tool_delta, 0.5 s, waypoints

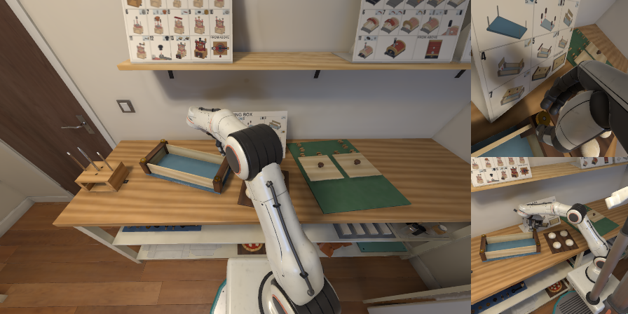R -40 598 659, 1 100 -1, 93 0 37, 30, tips 21 41 176, 33 92 178, 9 92 178, -15 58 87, -31 56 79. Base. Head 0 44. Camera 1615, 0 70 72, 100 0 0

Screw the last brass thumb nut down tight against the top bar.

R498499500500501403501t500500500i500499500m500500500r500500506l501499505 B500499500
